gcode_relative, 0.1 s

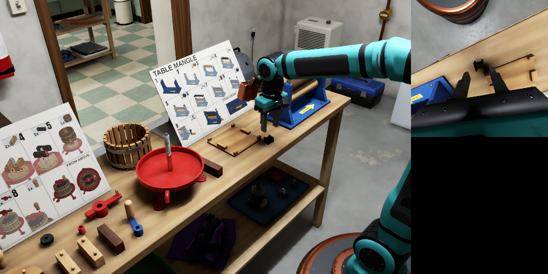R 529 -23 77, 0 0 -100, 19 98 0, 44. Base. Camera -119 894 765, 61 -57 -55, -70 -71 -4

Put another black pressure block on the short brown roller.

G91 G1 X0.0 Y-0.8 Z-9.0
